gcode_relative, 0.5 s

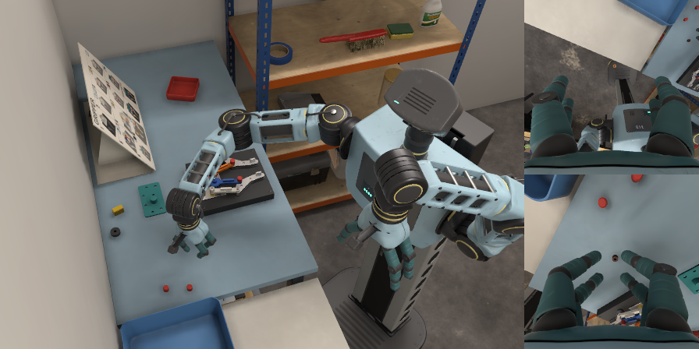R 516 -297 107, -11 -1 -99, 35 -94 -3, 25, tips 18 -21 131, 19 21 131, -19 21 131, -19 -21 131. L 412 167 533, 0 0 -100, 0 -100 0, 112, tips 19 66 131, 19 -66 131, -19 -66 131, -19 66 131. Base. Camera 927 424 1375, -43 -48 -76, -76 65 2

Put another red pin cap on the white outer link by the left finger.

T1 G91 G1 X26.8 Y18.4 Z-33.4 A0.1 B0.1 C10.3 S25.6
T2 G91 G1 X-0.2 Y0.6 Z0.0
